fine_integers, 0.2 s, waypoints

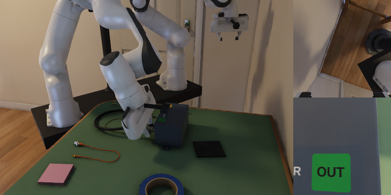R 595 -190 41, 22 32 -92, 63 -77 -12, 27. L 301 536 206, 14 -8 -99, -49 -87 0, 80. Camera 1194 -555 495, -77 47 -43, 53 84 -4
59513,-18957,4129,-27072,-9347,-4623,2737,30050,53615,20567,29899,-7835,2396,8000

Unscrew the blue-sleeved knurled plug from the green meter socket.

59494,-18986,4418,-24511,-7659,-2623,37,30056,53622,20544,29900,-7836,2380,8000
